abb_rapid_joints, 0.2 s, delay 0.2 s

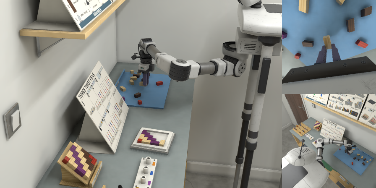R joints -49 97 85 110 82 93 -47, 705 -50 926, 0 1 -100, -24 -97 -1, 18. Torso joints 605. Base. Camera 394 1886 1780, 16 -89 -43, -98 -18 1
MoveAbsJ [-48.9,97.0,85.3,109.5,81.8,92.5,-47.1], vmax, fine, tool0;
g_MoveTo 17.9;
Set_torso [604.8];
Set_base [0.0,0.0,0.0];

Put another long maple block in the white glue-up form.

MoveAbsJ [-64.8,97.2,84.0,115.1,80.4,92.9,-56.9], vmax, fine, tool0;
g_MoveTo 0.0;
